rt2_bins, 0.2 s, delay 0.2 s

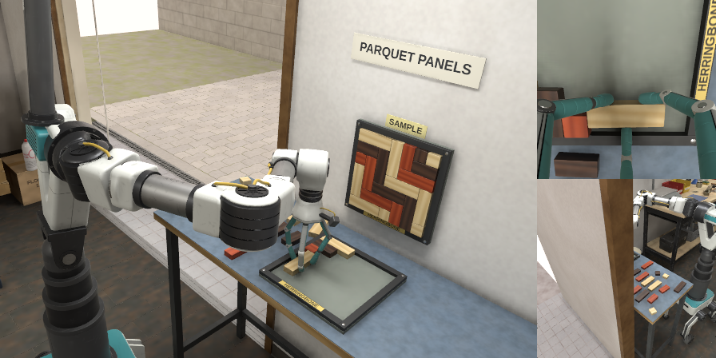R 532 -366 27, 0 0 -100, -94 34 0, 43, tips 0 -26 199, 23 12 199, -28 16 200. Base. Camera -162 -1114 797, 53 71 -46, 81 -58 5

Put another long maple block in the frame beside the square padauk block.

0 127 131 130 140 131 126 175 128 123 128 132 130 128 126 129 128 128 128 128
